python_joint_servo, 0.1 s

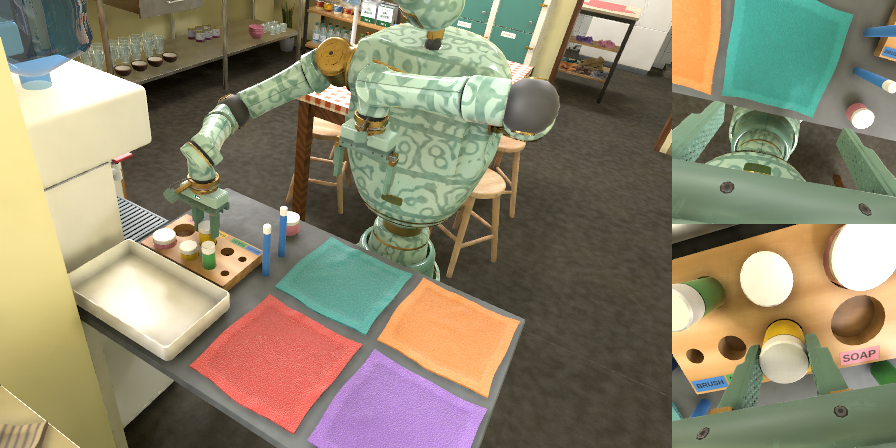R joints 47 50 -40 97 100 -120 72, 489 -341 71, 0 1 -100, -1 -100 -1, 41. L joints 123 11 -98 114 -98 93 -108, 349 -14 277, 0 0 -100, 0 -100 0, 110. Torso joints 279. Base. Camera 1213 346 816, -74 -35 -58, -49 86 11
right.servo_j([0.812, 0.870, -0.697, 1.697, 1.754, -2.091, 1.263])
right.gripper.move(0.041)
left.servo_j([2.150, 0.184, -1.712, 1.994, -1.709, 1.621, -1.882])
left.gripper.move(0.110)
torso.move(0.279)
base.move(0.000, 0.000, 0.000)

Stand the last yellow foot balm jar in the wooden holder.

right.servo_j([0.806, 0.868, -0.696, 1.693, 1.744, -2.084, 1.255])
right.gripper.move(0.037)
base.move(0.000, 0.000, -0.001)
